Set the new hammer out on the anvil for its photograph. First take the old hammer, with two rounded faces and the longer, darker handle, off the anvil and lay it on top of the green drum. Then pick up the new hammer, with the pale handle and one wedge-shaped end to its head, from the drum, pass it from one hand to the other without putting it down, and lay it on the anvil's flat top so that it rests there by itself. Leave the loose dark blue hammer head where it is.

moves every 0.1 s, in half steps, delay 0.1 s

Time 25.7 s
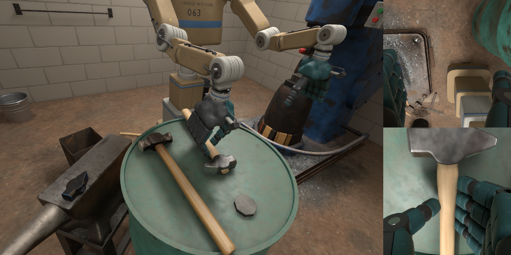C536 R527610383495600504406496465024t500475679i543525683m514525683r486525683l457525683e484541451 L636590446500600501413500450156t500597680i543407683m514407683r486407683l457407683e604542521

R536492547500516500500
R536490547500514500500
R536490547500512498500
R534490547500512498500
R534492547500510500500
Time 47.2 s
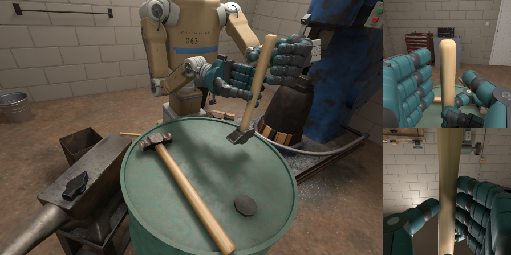C536 R552562384564501423577500564025t500474679i543525683m514525683r486525683l457525683e469608489 L556536383421500439439499579051t500540680i543463683m514463683r486463683l457463683e590560502

hold
hold
R492490503498502500500 L513496518t500504500i500496500m500496500r500496500l500496500
R484488501500506500500 L529496529
R478488500500508500500 L544496543t500504500
R475486498500508500500 L550494554
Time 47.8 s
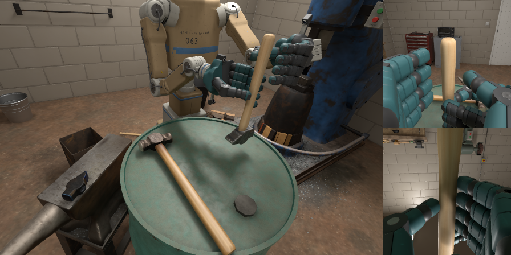C536 R549561383562501421579500562025t500474679i543525683m514525683r486525683l457525683e467608490 L560536387421500438438499579056t500542680i543460683m514460683r486460683l457460683e593563506

R467486497500510500500 L555502560500500498500
R457482495498514500500 L556512555500498498500
R446476495498516500500 L555530547499496496500
R436472493500520500500 L553544536501494494500
R423472491500524498500 L547552526501492494500
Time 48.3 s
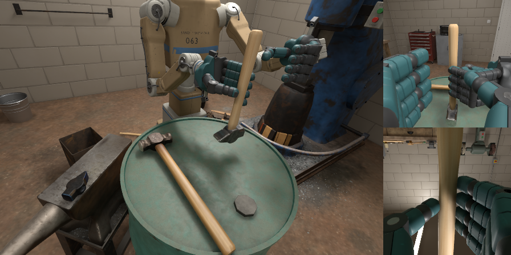C536 R537558381553501415585501553025t500474679i543525683m514525683r486525683l457525683e461608488 L575541400424503436436500577059t500544680i543459683m514459683r486459683l457459683e602572516

R413474489500528500500 L542550521501492492500
R409474487498530500500 L533542515501492494500
R409474487498532500500 L524532512499494494500
R407478490500532500500 L518524511499496496500
R407476490498532500500 L514516508502496498500
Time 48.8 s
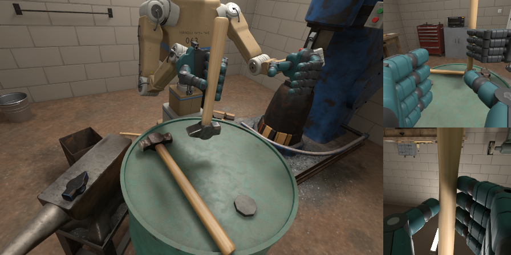C536 R515554378532502405595500532025t500474679i543525683m514525683r486525683l457525683e451607485 L584553403428507431431504572059t500544680i543459683m514459683r486459683l457459683e604577522

R407478491498532500500 L507508507
R405480492498534500500
R406484494498534500500
R406484498500532500500
R405486500500532500500i500488495
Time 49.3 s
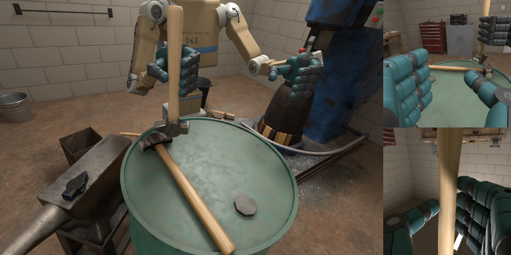C536 R487550375502502400600500502025t500474679i543525683m514525683r486525683l457525683e435602479 L586556404430508430430504571059t500544680i543459683m514459683r486459683l457459683e605578524

R403490502498532500500
R404498506498532500500
R404502510498532500500
R405508514500532500500
R406516518500530502500
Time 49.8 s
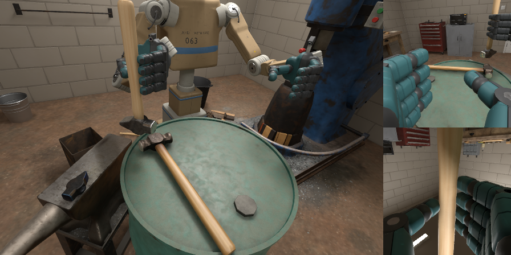C536 R461551376475501403597500475025t500474679i543525683m514525683r486525683l457525683e420597478 L586556404429508430430504571059t500544680i543459683m514459683r486459683l457459683e605578524

R411524523500526502500
R413534527500524502500
R422544532500522500500
R431554536500518500500
R444562538498512502500
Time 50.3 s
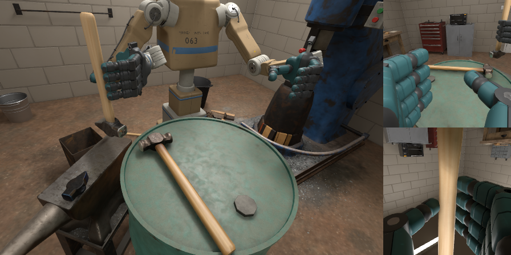C536 R438562383456502410590500456025t500474679i543525683m514525683r486525683l457525683e406594489 L586556404429508430430504571059t500544680i543459683m514459683r486459683l457459683e605578524

R452570541
R463574545500504500500
R472574549
R481574554500498500500
R482570560500494500500
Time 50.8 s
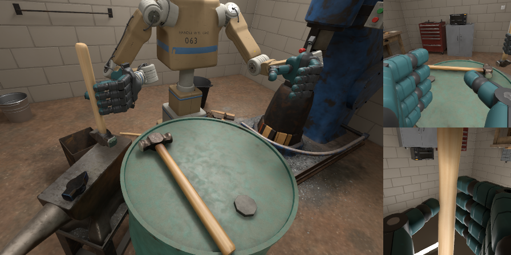C536 R428581393452501412588500452025t500474679i543525683m514525683r486525683l457525683e404599509 L586556404429508430430504571059t500544680i543459683m514459683r486459683l457459683e605578524

R483560568500494500500
R484552574500496500500
R485542580500496500500t500522492i500487495
R484530582
R485516580500498500500
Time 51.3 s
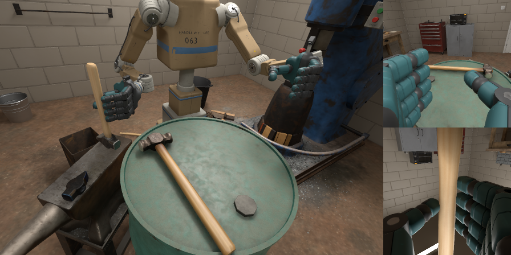C536 R423600413457501410590500457025t500474679i543525683m514525683r486525683l457525683e409599546 L586556404429508430430504571059t500544680i543459683m514459683r486459683l457459683e605578524

R485508578
R485502567
R489502555
R493506540
R493512528
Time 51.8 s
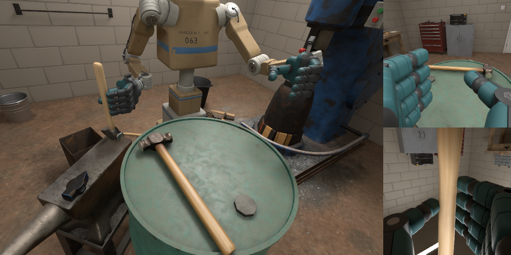C536 R420605431458502409591501458025t500474679i543525683m514525683r486525683l457525683e415593567 L586555404429508430430504571059t500544680i543459683m514459683r486459683l457459683e605578523

R496516515
R499516508
R500514502
R502512500
R502504502
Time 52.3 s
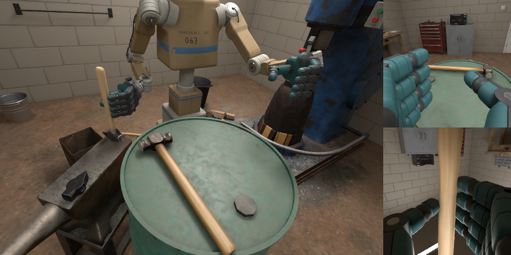C536 R419610433458502409591501458025t500474679i543525683m514525683r486525683l457525683e417593569 L586556404429508430430504571059t500544680i543459683m514459683r486459683l457459683e605578523

hold
hold
hold
hold
R500492502
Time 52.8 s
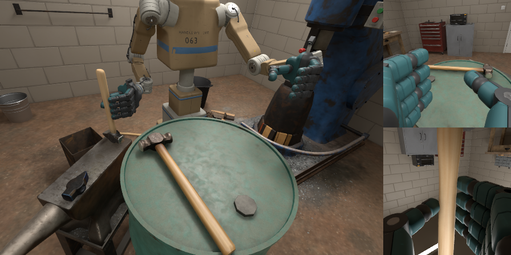C536 R419612433457502410591501457025t500474679i543525683m514525683r486525683l457525683e418594569 L586556404429508430430504571059t500544680i543459683m514459683r486459683l457459683e605578523

L502496502
R500492500
hold
hold
L501496504
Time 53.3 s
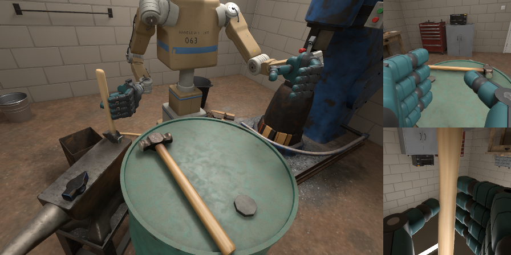C536 R419612433457502410591501457026t500474679i543525683m514525683r486525683l457525683e417594568 L586555403429508430430504571059t500544680i543459683m514459683r486459683l457459683e605577523

hold
R501494504
R501498504
R501504504
R502504502
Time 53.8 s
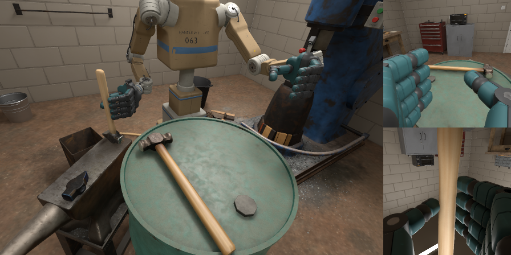C536 R419612433457502410591501457025t500474679i543525683m514525683r486525683l457525683e417594568 L586555403430508430430504571059t500544680i543459683m514459683r486459683l457459683e605577523

R500504502
R501504504
R501504504
R501504504 L501496504
R500492502
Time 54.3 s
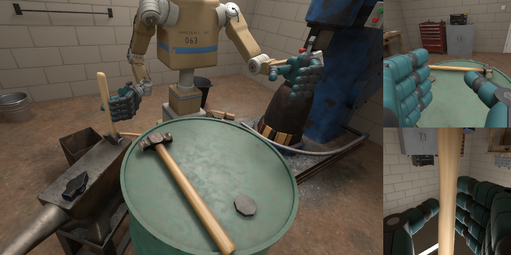C536 R419615433458501409591501458026t500474679i543525683m514525683r486525683l457525683e418594568 L587555403429508430430504571059t500544680i543459683m514459683r486459683l457459683e605577523

hold
hold
hold
hold
hold
